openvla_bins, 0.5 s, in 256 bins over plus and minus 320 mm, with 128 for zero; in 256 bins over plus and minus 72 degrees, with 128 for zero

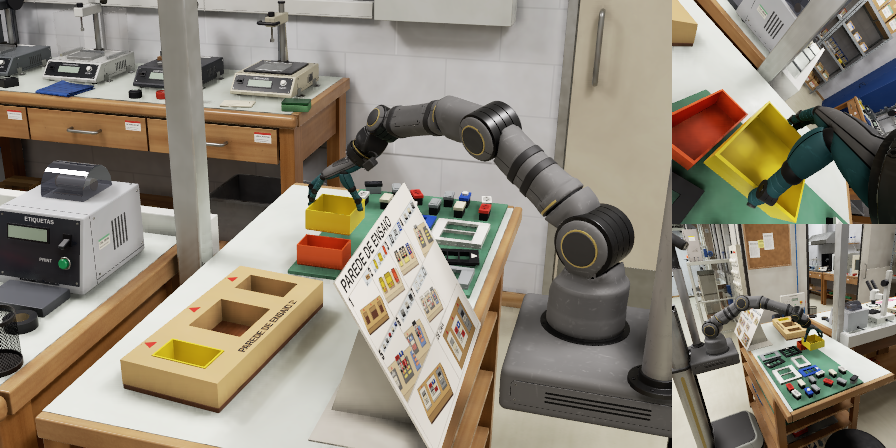R -2 -41 1925, 0 92 39, -95 -12 29, 81, tips 13 -16 100, 18 93 102, 3 93 103. Base. Camera 793, 0 -93 -38

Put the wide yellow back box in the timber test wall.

105 146 81 130 131 129 255 128 127 128 128 127 128 128 128 128 128 128 128
